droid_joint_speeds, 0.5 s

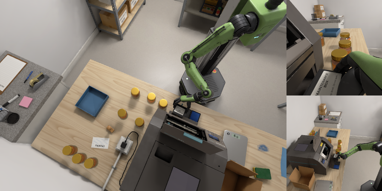R joints -5 52 101 -103 148, 386 -585 95, 43 -44 -79, -70 -72 2, 78, tips 15 0 124, 20 93 125, 4 93 125, -12 93 122. Torso joints 675. Base. Camera 603 -905 1172, -35 8 -94, 28 96 -2

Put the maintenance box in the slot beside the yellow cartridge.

[0.05, -0.01, -0.17, 0.13, -0.03, 0.34, 0.000, 0.000, 0.000, 0.000, 0.000, 0.000, 0.000, 0.000, 0.000, 0.000, 0.000, 0.000, 0.000, 0.000, 0.000, 0.000]
